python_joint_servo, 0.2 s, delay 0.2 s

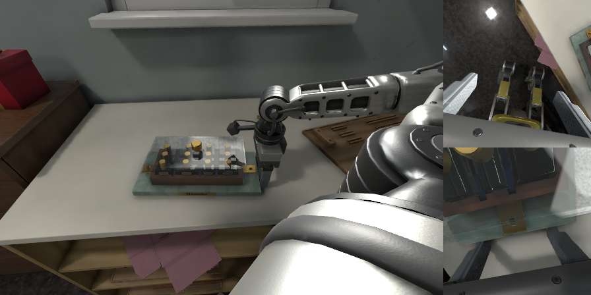R joints 87 100 -104 129 -101 76 -13, 268 -395 18, 0 0 -100, 69 -72 0, 80. L joints 148 26 -111 91 140 -98 59, 359 98 380, 0 0 -100, 0 -100 0, 110. Torso joints 297. Base. Head -46 42. Camera 97 -61 428, 52 -53 -67, -72 -70 0
right.servo_j([1.519, 1.744, -1.820, 2.254, -1.759, 1.332, -0.233])
right.gripper.move(0.080)
left.servo_j([2.577, 0.450, -1.931, 1.583, 2.450, -1.717, 1.031])
left.gripper.move(0.110)
torso.move(0.297)
base.move(0.000, 0.000, 0.000)
head.move(-0.802, 0.732)

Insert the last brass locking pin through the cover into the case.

right.servo_j([1.520, 1.552, -1.798, 2.198, -1.733, 1.300, -0.192])
left.servo_j([2.573, 0.453, -1.933, 1.581, 2.448, -1.717, 1.026])
head.move(-0.800, 0.732)
